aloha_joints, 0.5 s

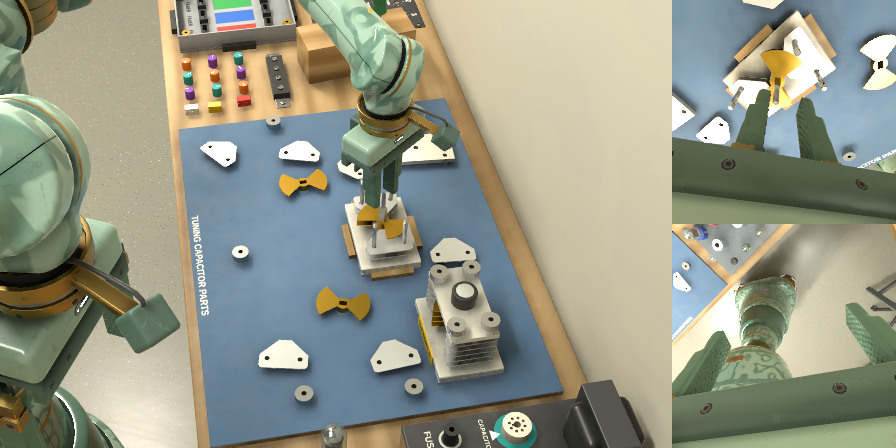R joints 137 47 -102 106 -101 127 -166, 385 -220 1308, -1 0 -100, 0 -100 0, 110. L joints 81 62 -92 99 109 -92 40, 454 356 974, 1 0 -100, -42 -91 0, 26. Torso joints 408. Base. Camera 663 -512 1864, -20 65 -73, 95 30 0
[1.409, 1.084, -1.599, 1.721, 1.904, -1.613, 0.700, 0.24, 2.390, 0.812, -1.776, 1.843, -1.767, 2.211, -2.889, 1.00, 0.408, 0.000, 0.000, 0.000]

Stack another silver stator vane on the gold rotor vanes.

[1.458, 0.908, -1.599, 1.948, 1.938, -1.746, 0.703, 0.55, 2.390, 0.812, -1.776, 1.843, -1.767, 2.211, -2.889, 1.00, 0.408, 0.000, 0.000, 0.000]
